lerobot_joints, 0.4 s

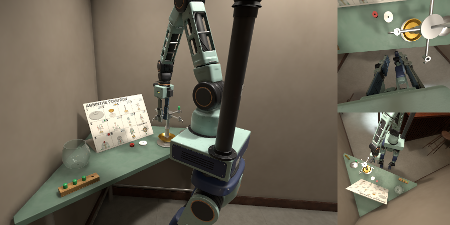R joints 11 19 -18 129 10 33 -32, 353 -165 240, 0 0 -100, -8 -100 0, 35. Torso joints 411. Base. Camera -226 706 658, 50 -80 -35, -84 -54 5
{"j1.pos": 10.6, "j2.pos": 19.2, "j3.pos": -18.1, "j4.pos": 129.2, "j5.pos": 10.4, "j6.pos": 32.8, "j7.pos": -32.1, "grip.pos": 25, "t1.pos": 410.8, "forward.pos": 0.0, "left.pos": 0.0, "turn_left.pos": 0.0}

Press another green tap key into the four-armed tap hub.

{"j1.pos": 1.7, "j2.pos": 21.6, "j3.pos": -11.1, "j4.pos": 131.8, "j5.pos": 9.0, "j6.pos": 27.1, "j7.pos": -31.3, "grip.pos": 25, "t1.pos": 410.8, "forward.pos": -0.1, "left.pos": 0.0, "turn_left.pos": 0.0}
